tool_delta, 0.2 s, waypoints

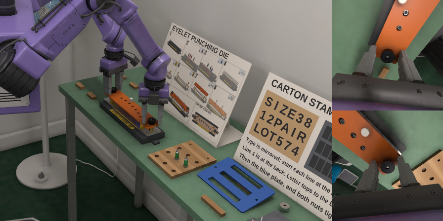R 15 826 1414, 0 100 0, 100 0 2, 40. L -130 827 1618, 0 100 0, -62 0 -78, 46. Base. Camera 902, 4 49 87, 100 -8 0

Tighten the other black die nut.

R500500500500500500506 L500500500 B500500500
